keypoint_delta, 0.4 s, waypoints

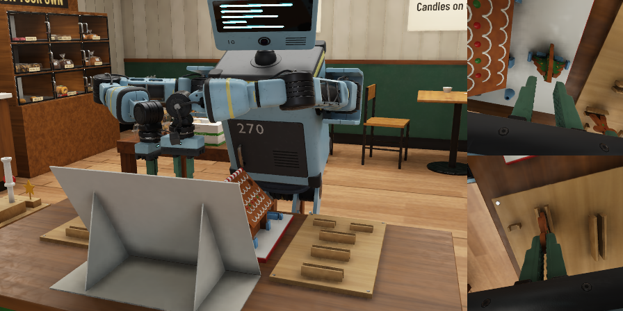R -259 431 1439, 1 100 0, -36 0 -93, 6. L -141 384 1275, 1 100 0, -94 1 34, 24. Base. Camera 515, 0 24 97, 100 1 0

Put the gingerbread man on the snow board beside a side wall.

R614466455498500496502500506 L630433457500500499500501499 B500500500
